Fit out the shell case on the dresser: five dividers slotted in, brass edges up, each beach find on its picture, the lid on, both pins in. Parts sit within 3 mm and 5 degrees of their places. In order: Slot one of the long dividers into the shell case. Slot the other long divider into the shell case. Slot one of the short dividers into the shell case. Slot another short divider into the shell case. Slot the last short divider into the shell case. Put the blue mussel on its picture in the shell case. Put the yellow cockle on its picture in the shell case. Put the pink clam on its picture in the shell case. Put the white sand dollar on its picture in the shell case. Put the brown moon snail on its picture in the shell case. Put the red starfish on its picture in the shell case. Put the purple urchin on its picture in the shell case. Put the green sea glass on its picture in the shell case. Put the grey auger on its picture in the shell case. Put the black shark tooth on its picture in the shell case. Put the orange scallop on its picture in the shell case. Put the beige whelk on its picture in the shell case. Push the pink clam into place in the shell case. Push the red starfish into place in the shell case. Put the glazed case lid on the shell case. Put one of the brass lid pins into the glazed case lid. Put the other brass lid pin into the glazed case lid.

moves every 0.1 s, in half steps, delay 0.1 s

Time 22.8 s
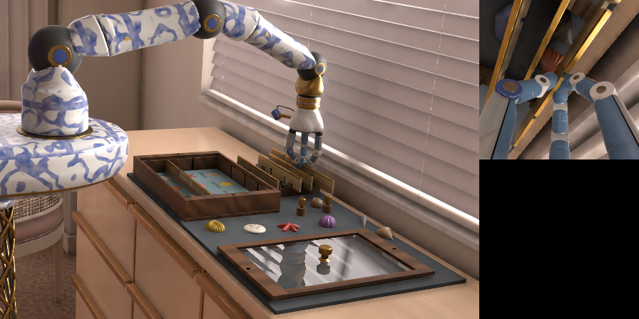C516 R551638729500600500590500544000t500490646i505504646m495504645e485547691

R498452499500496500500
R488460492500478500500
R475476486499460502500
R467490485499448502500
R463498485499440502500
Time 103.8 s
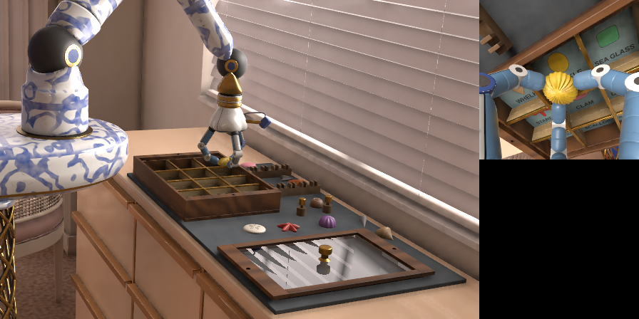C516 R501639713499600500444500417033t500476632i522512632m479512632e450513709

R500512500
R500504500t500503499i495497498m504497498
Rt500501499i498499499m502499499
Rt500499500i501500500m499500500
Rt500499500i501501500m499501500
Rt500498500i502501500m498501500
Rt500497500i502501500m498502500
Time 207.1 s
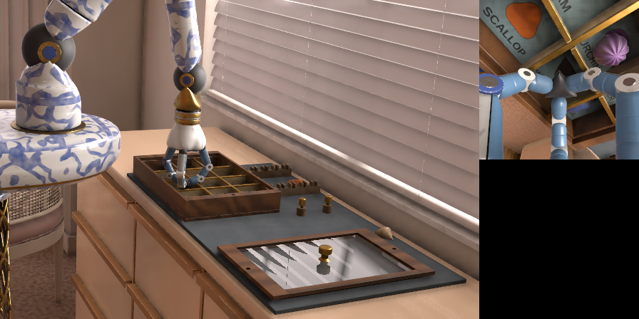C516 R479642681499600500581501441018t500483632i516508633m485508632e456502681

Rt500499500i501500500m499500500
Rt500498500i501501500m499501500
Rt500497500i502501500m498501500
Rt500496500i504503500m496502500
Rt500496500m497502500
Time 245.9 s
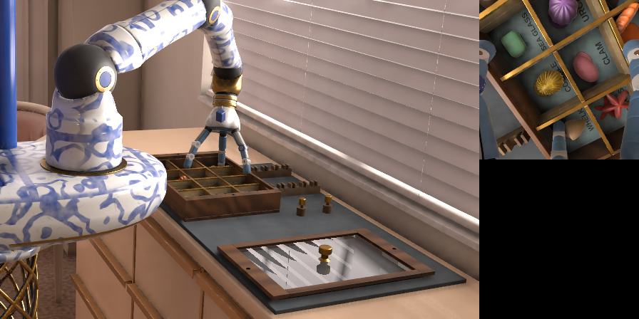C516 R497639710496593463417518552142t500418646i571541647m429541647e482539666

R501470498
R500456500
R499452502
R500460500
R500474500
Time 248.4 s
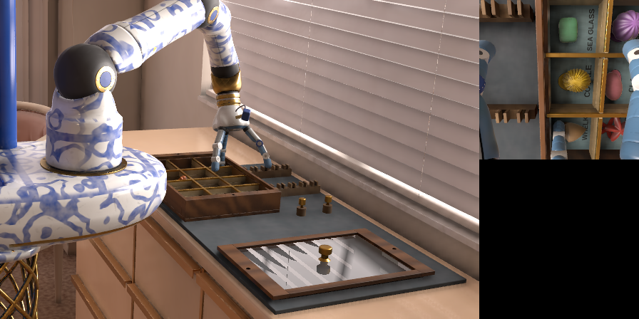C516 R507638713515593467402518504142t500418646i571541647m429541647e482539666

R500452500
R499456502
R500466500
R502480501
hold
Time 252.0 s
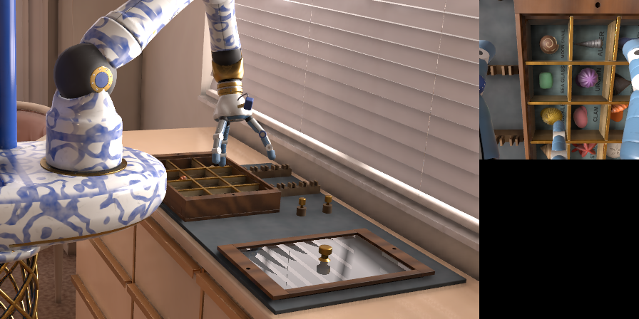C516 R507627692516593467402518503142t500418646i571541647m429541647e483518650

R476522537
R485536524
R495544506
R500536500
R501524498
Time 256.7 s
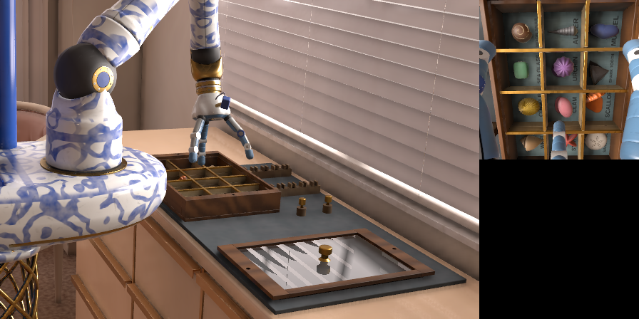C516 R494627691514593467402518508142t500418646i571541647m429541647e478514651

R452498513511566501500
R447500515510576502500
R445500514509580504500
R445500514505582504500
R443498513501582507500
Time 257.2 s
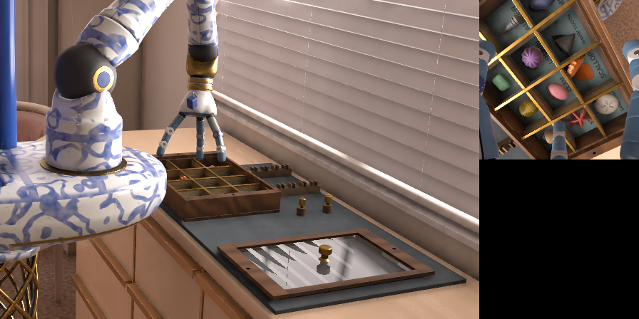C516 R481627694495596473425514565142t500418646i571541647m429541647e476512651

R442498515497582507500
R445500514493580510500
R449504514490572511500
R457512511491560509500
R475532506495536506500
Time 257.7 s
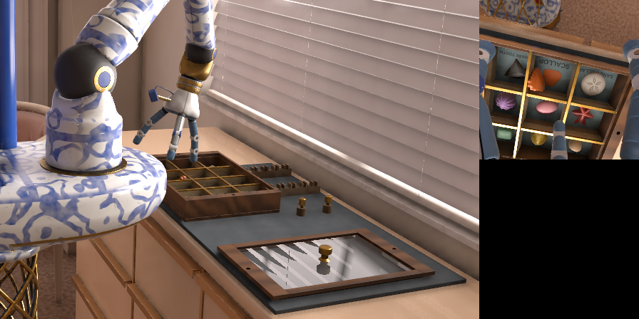C516 R465627698472594481488516598142t500418646i571541647m429541647e475512652

R491552500
R500548500499502502500
R500534500
R504518500
R510504502
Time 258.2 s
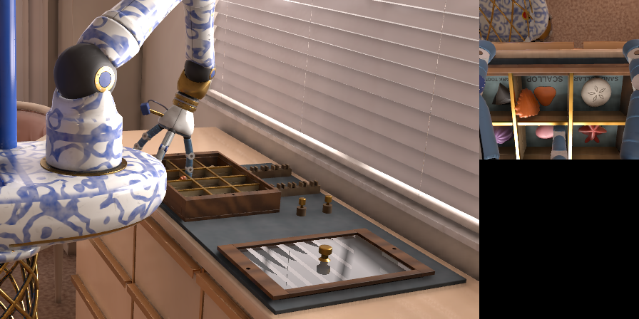C516 R462637699466593483504519598142t500418646i571541647m429541647e477518656

R513500501
R514500504
R514500504
R510498502
R506498501
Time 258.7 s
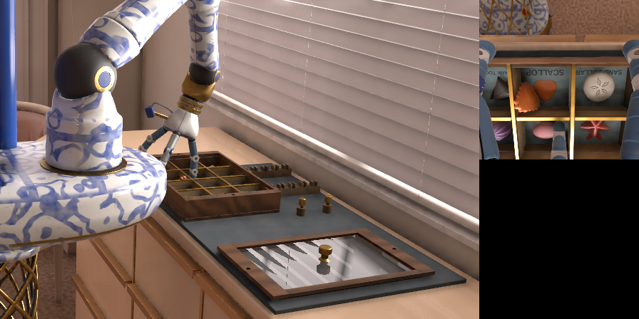C516 R465638700466593483504519598142t500418646i571541647m429541647e478520656

hold
R500490500
R498480499
R498466499
R500456500
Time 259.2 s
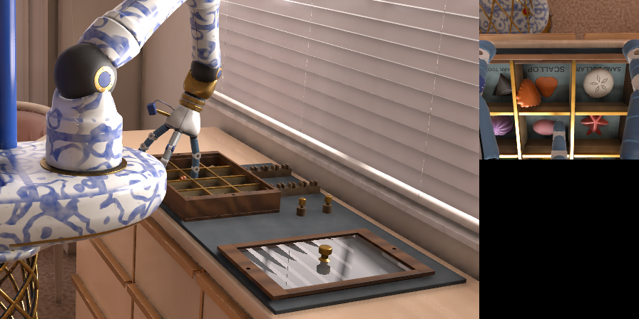C516 R465636700466593484504519598142t500418646i571541647m429541647e478518656

R502456501
R502466501
R500482500
hold
hold
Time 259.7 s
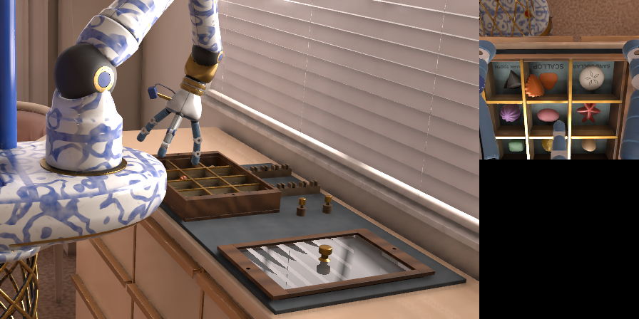C516 R466627700467593484504519598142t500418646i571541647m429541647e476513652

hold
R508500502498514495500
R516500503494532489500
R525500507490552480500
R533498509486570474500
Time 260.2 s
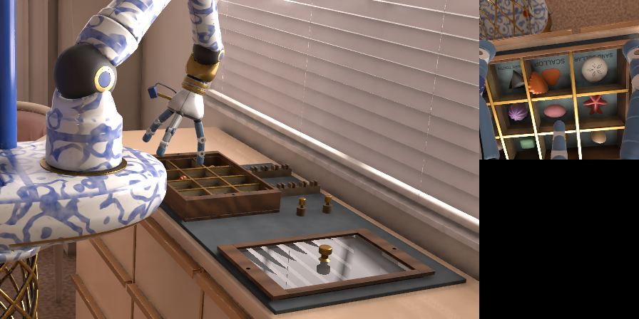C516 R468627701470594486521521595142t500418646i571541647m429541647e475512652

R539498511489580473500
R541498511491586472500
R541498511493586472500
R541498512497588474500
R541500511501590474500
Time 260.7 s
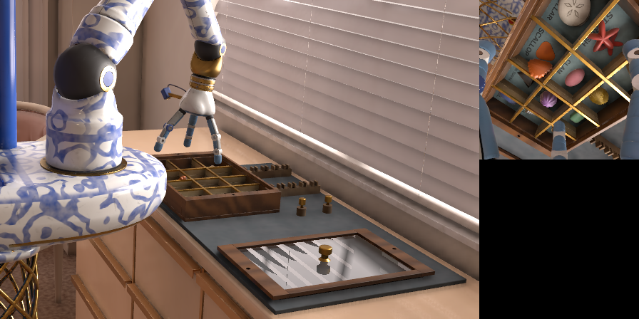C516 R479627704486599494586515549142t500418646i571541647m429541647e466509654

R541498511505590476500
R541498512508588479500
R541500512509588480500
R541500511513588482500
R540498510517588483500
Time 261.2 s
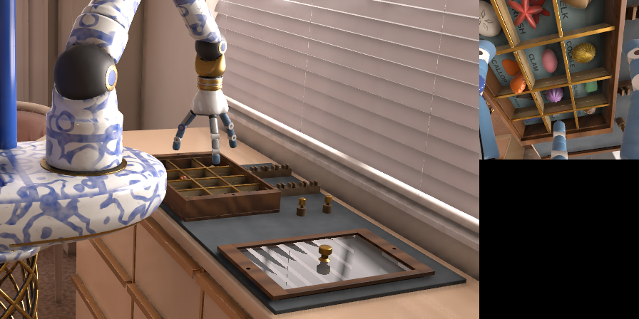C516 R491627708504600503594497466142t500418646i571541647m429541647e456508658

R540498510520588485500
R541500512522586486500
R541502512526586488500
R539502511529586489500
R538502509530580492500
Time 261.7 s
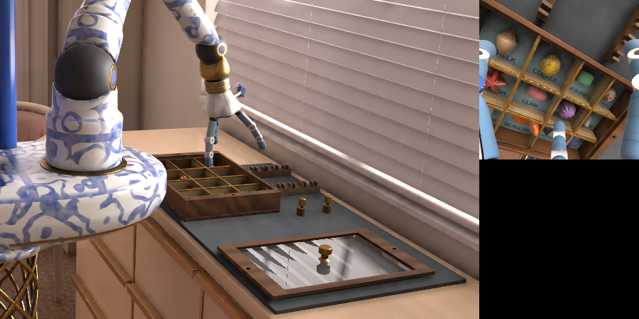C516 R503627711522597512537503407142t500418646i571541647m429541647e447511662

R533508509528568493500
R520530505518540495500
R506550501508514497500
R500548500
R498534499
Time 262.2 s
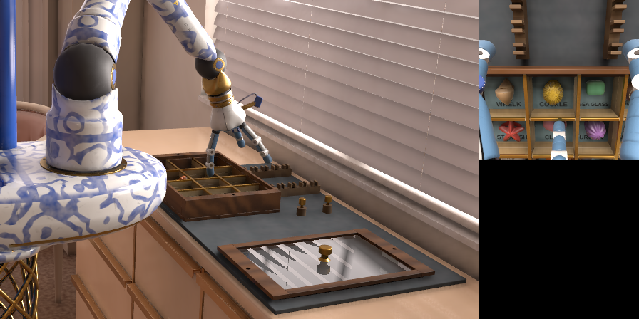C516 R509635713532593516496518402142t500418646i571541647m429541647e444517668

R493516501
R489504504
R487500505
R488500503
R492500503
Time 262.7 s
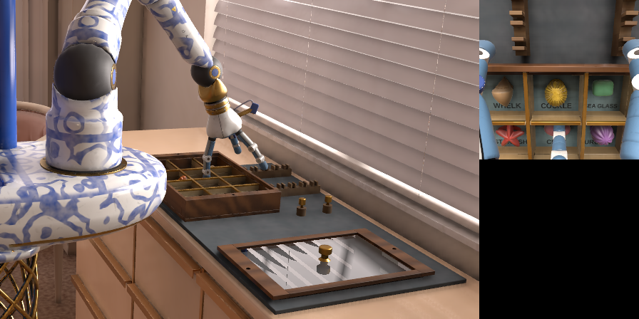C516 R507638714532593517497519402142t500418646i571541647m430541647e444519670

R497500501
R500492500m498500499
R503482499
R503468499
R500458500
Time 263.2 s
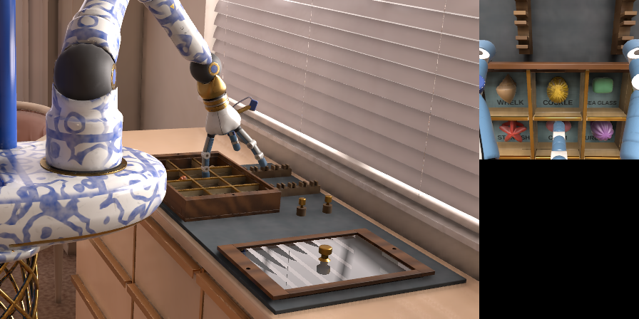C516 R506635714532593517497519402142t500418646i571541647m429541647e443518669

R497460501
R500468500
R500482500
hold
hold
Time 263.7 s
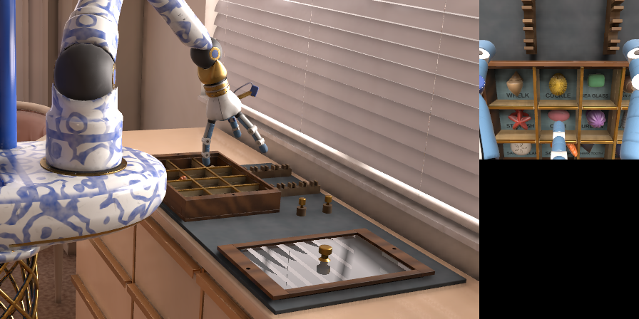C516 R506627714532593517497519402142t500418646i571541647m429541646e439514666

hold
R505514503
R509528504
R505540503499502502500
R500542500
R499536502
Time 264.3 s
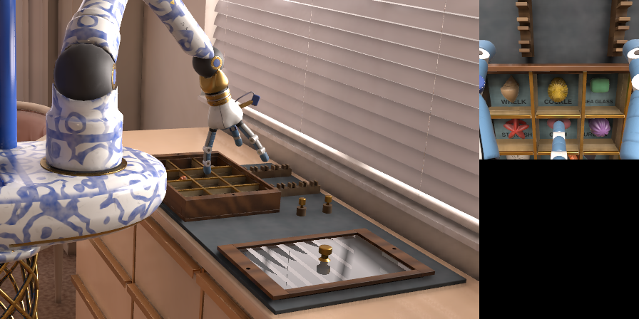C516 R507634715531594516496518402142t500418646i571541647m429541646e442517669

R500526500
R496512498
R492502498
R492500498
R494500499
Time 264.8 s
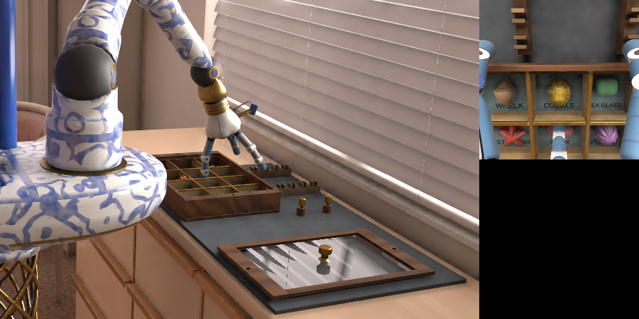C516 R506638715531594516496518402142t500418646i571541647m429541647e443520671

hold
R498496499
R500490500
R503482499
R502468501
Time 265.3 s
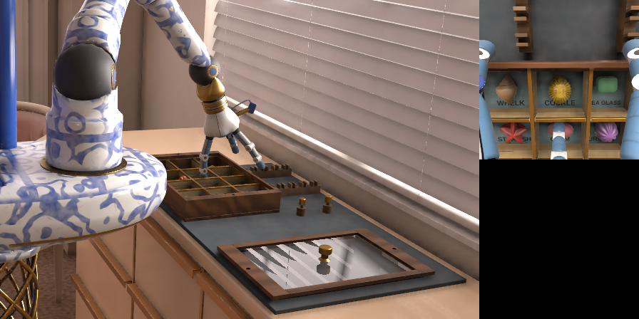C516 R505637715531594516496518402142t500418646i571541647m429541647e442520670

R500458500
R498460499
R498470499
R500484500
hold
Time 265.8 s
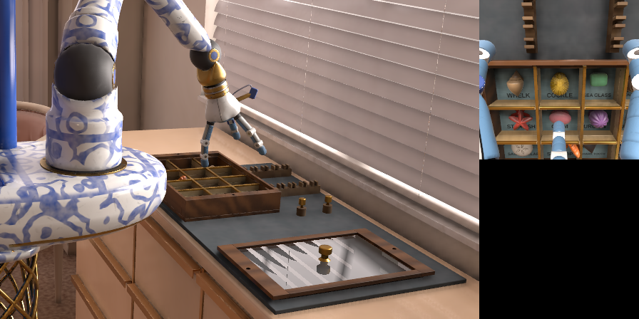C516 R505628715531594516496518402142t500418646i571541647m429541647e439515667

hold
hold
R495498496494484499500
R487498490486466502500
R476500485478446505500
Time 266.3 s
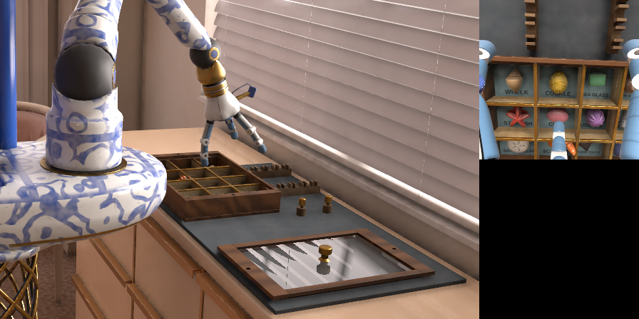C516 R504628714530594515504515401142t500418646i571541647m429541647e439514667

R468500478472428507500
R464498477472418509500
R463498476473414511500
R463500476476412513500
R463500476478410514500
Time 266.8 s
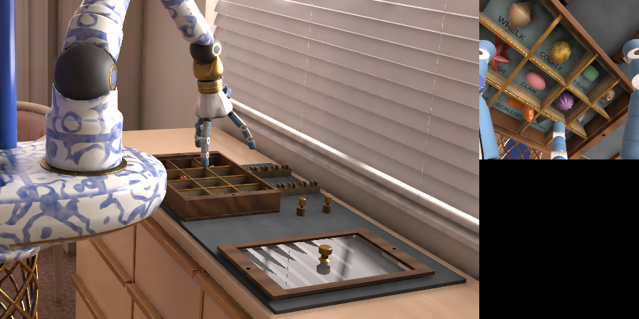C516 R495628708515599508569496428142t500418646i571541647m429541646e447509661

R464500474482410516500
R464500474484410519500
R463500476488410521500
R463500476492410523500
R463500476495410524500
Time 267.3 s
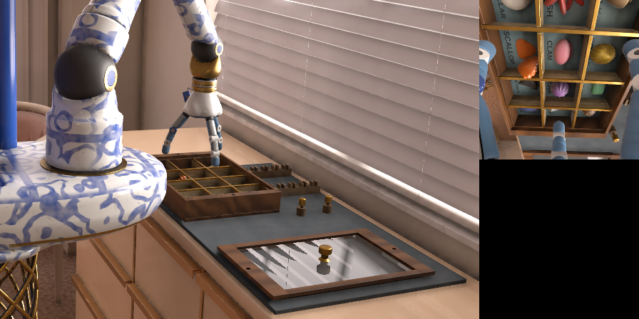C516 R484627701497600499600504507142t500418646i571541647m429541646e457506654

R463500476500410524500
R463500476503412526500
R461500475504412529500
R461502475508412530500
R463502476512414532500
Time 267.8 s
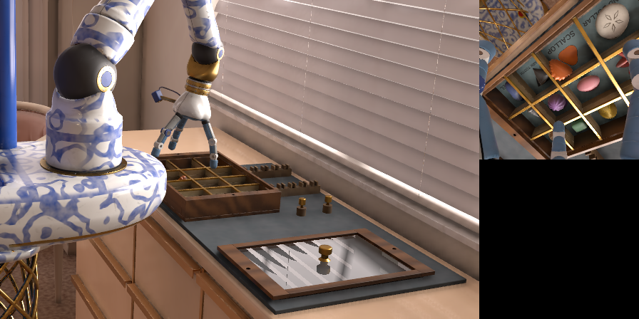C516 R473627694478597490557521579142t500418646i571541647m429541646e468506649

R468506478513424528500
R473516483513438524500
R483536490508464517500
R495552496
R500548500
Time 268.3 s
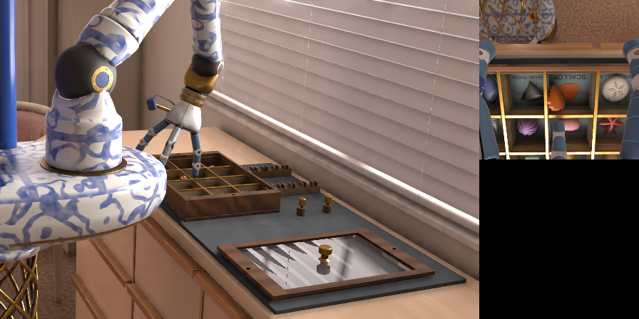C516 R466633689466592484503518598142t500418646i571541647m429541646e478511648

R500534500
R503518504
R508504506501500498500
R506500505m500501500
hold
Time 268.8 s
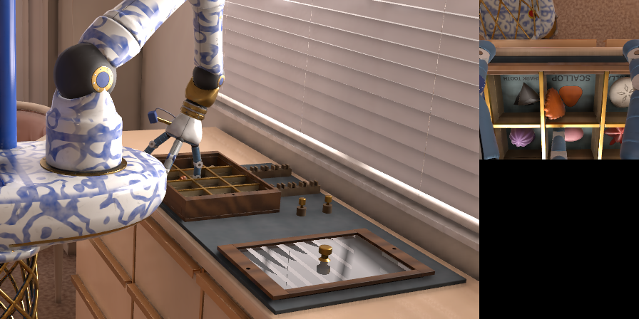C516 R467639690466593484503518598142t500418646i571541647m429540647e481516651

R501490498m500501500
R499480497
R500464500
R502452501
R502454501
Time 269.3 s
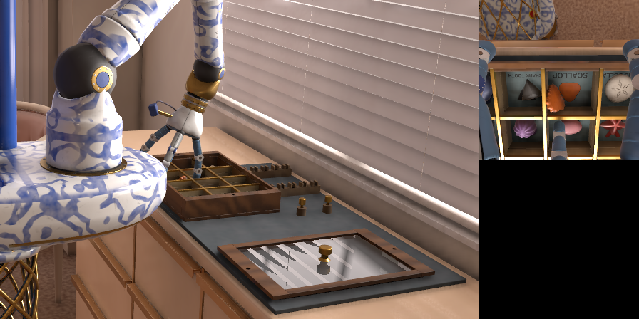C516 R467633690466593484503518598142t500418646i571541647m429541647e480514650

R500466500
R500482500
R502494501
hold
R500500500
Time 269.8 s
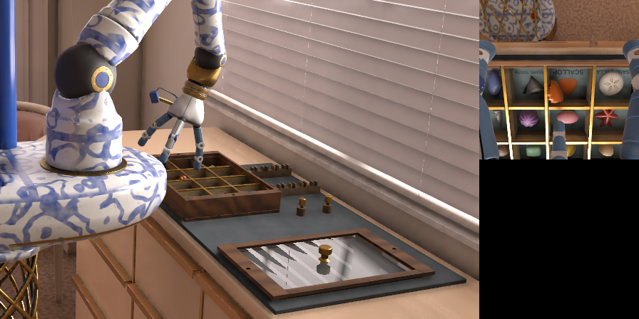C516 R468627690466593484503518598142t500418646i571541647m429541647e478509646

R500500500500498500500
R498498508500488500500
R497498516501474498500
R494500528501456498500
R490500535501442498500
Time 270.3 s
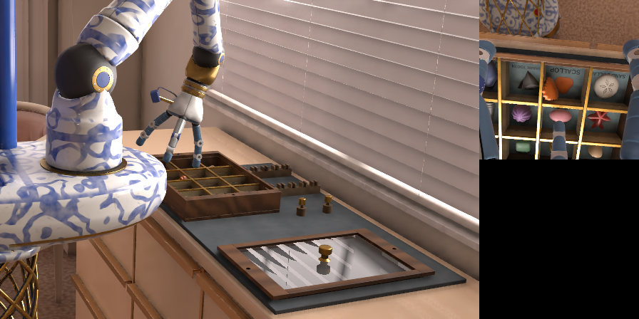C516 R467627693469593480489518598142t500418646i571541647m429541647e477511648

R490508535500446500500
R494520528498456499500
R498538514498474499500
R498550504500492500500
R498544499
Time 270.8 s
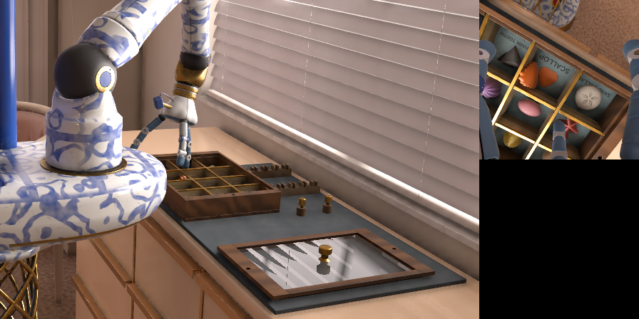C516 R466633699479593469453519586142t500418646i571541647m429541647e475519658

R500532500
R502516505
R503504508
R504500511
R504500511
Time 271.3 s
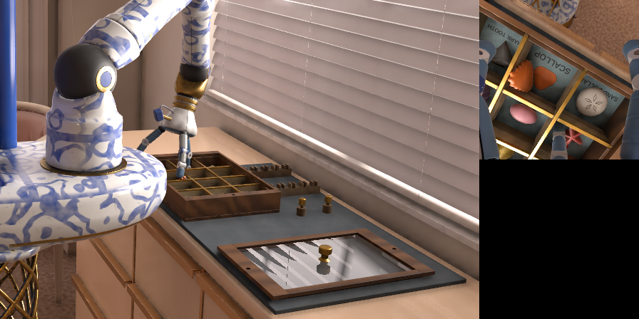C516 R466639701479593469454518587142t500418646i571541647m429541647e477524661

R506500511
R504498511
hold
R499498502
R500490500
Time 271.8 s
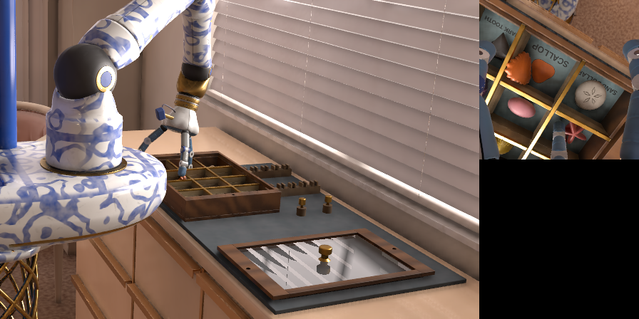C516 R467639703479593469454518587142t500418646i571541647m429541647e477526662

R501480498
R501464498
R500452500
R500454500
R502464501
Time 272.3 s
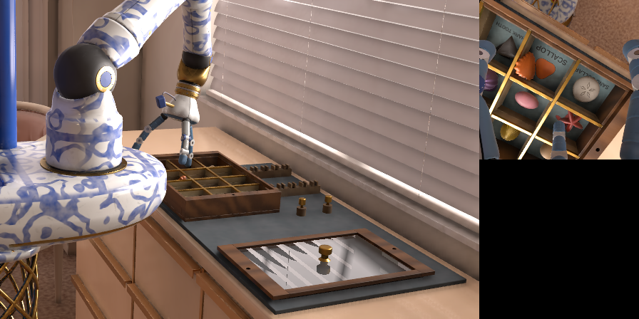C516 R467630703479593470454518587142t500418646i571541647m429541647e476521660

R501480503
hold
hold
hold
R494500508501510498500
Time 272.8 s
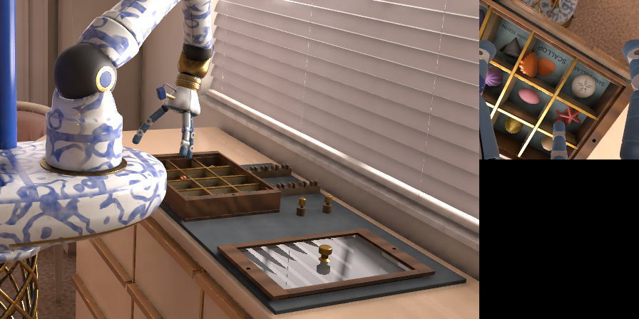C516 R467627703479593469454518587142t500418646i571541647m429541647e475519658

R486500520504524497500
R475500535504542495500
R468500545504556495500
R462498553504566497500
R460498557503572499500
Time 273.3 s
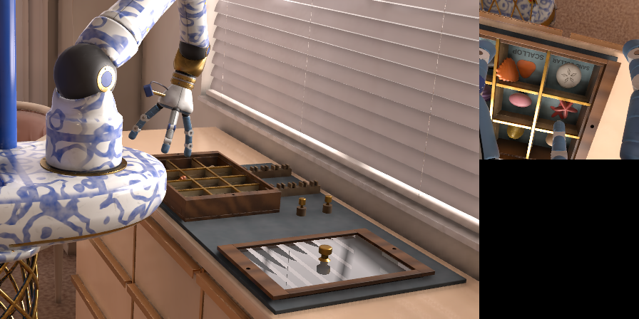C516 R461627712473594480488517598142t500418646i571541647m429541647e472519660

R459500558501572503500
R460502557502570505500
R466508548501560507500
R475518535501546507500
R485536517500524504500
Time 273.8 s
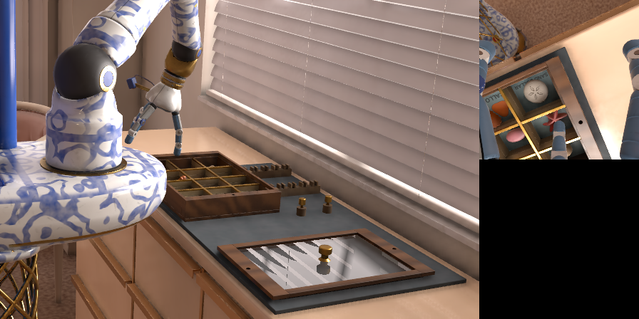C516 R450628727464593499546519587142t500418646i571541647m429541647e468520663

R496548505
R500544500
R501532498
R502516492
R505504489
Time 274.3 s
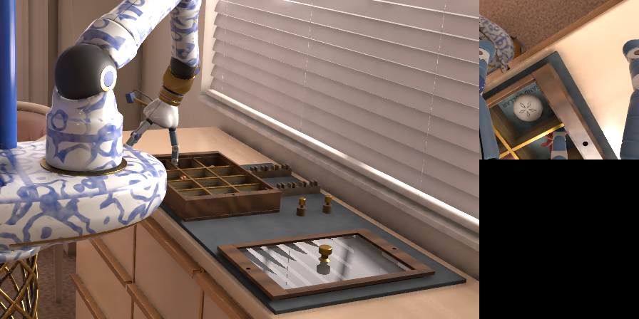C516 R449638729462593502552519583142t500418646i571541647m430541647e469526667

R507502486
R508502484m497498499
R508502484m496498499
R508500488
R503498493m499500500
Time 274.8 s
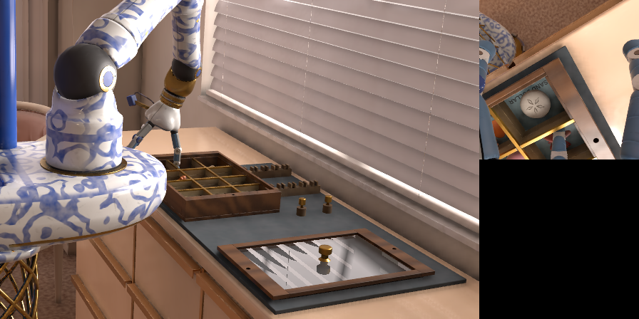C516 R451639725463593502552519583142t500418646i571541647m429540647e470524665

Rm500501500
R500490500
R499480502
R499464502
R500454500
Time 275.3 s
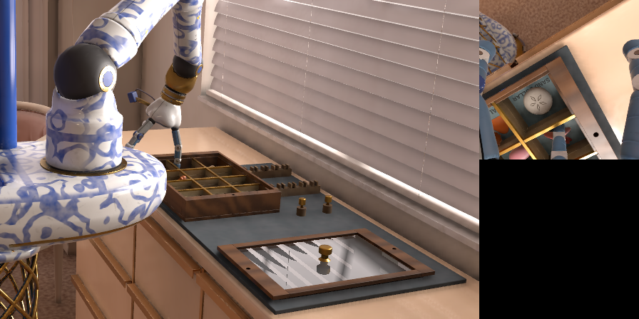C516 R451635725463593502552519583142t500418646i571541647m429541647e471523664

R503456499
R503466499
R500480500
hold
hold
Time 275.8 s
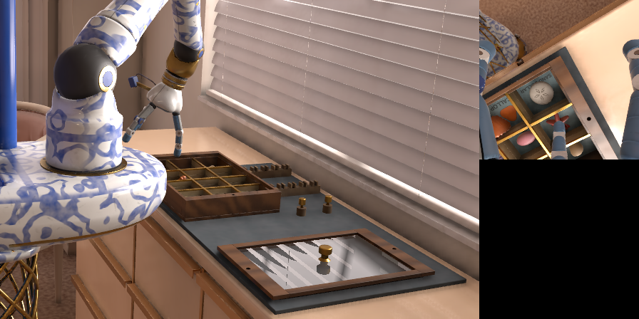C516 R451627724463593502552519583142t500418646i571541647m429541647e469517660

hold
R509500491502488496500
R519500482503472493500
R532500473504450491500
R543500465505432489500
R549500457503422488500
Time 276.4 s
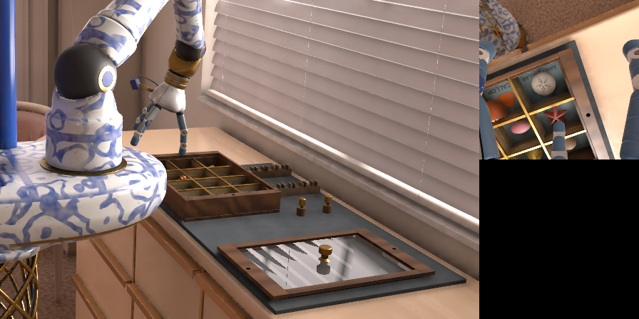C516 R455627721467594497533515593142t500418646i571541647m429541647e470517660

R552500456500418491500
R552500456496418494500
R552500454493416497500
R550500455491416500500
R552502456490418502500
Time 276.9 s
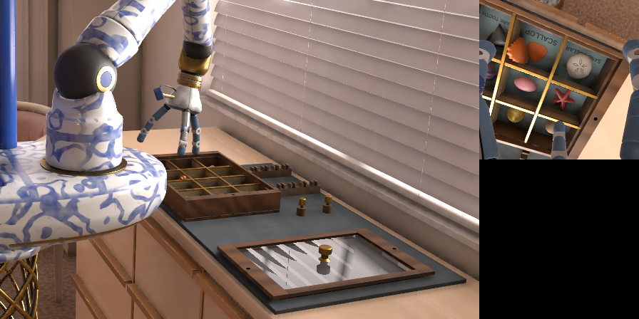C516 R470627708483596478460514591142t500418646i571541647m429541647e474518658

R546506462488430503500
R537514469487442505500
R520536481492466503500
R506554492497488501500
R499550497
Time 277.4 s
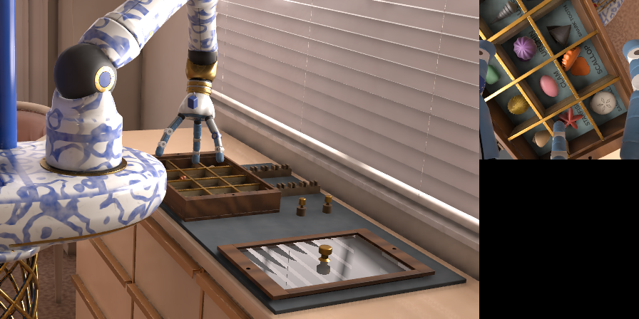C516 R481631699496593464417517553142t500418646i571541647m429541647e478522659

R499536502
R499516506
R499504511
R499500513
R498500510
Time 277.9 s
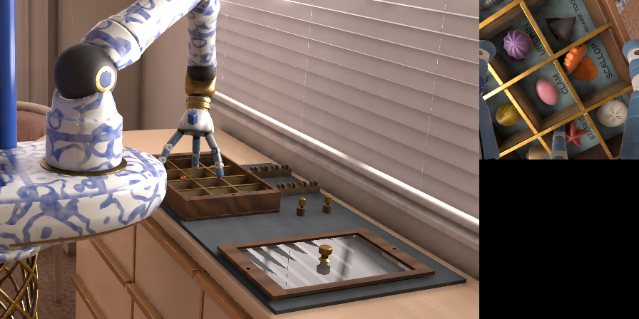C516 R481639700496593463416517552142t500418646i571541647m429541647e479527662

R497500505
R499498502
R501490498
R501480498
R500464500
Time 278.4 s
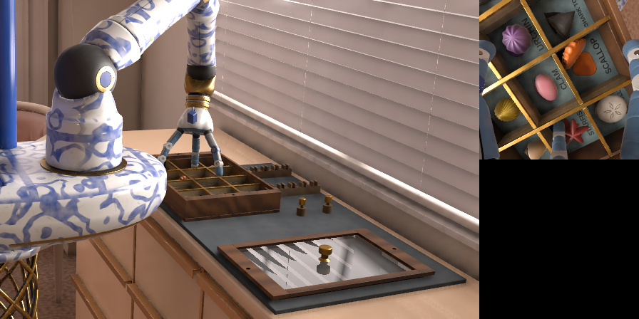C516 R481638701497593463416517552142t500418646i571541647m429541647e478528662

R499452502
R500454500
R502464501
R502480501
hold
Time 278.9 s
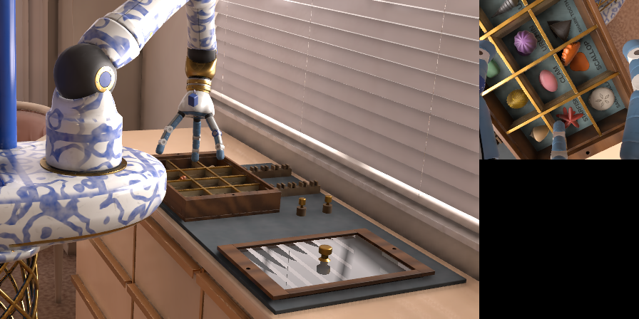C516 R481628702497593464416517552142t500418646i571541647m429541647e477522659

hold
hold
R489500504501510498500
R476500513503524499500
R462498524505542498500
R450498532505558498500
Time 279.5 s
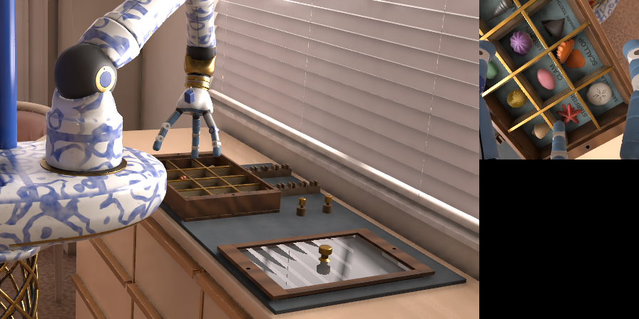C516 R478627703494593465421517559142t500418646i571541647m429541647e476521659

R439498536504568500500
R437500537504570502500
R436500538501572503500
R438500539498570504500
R447508533497560505500
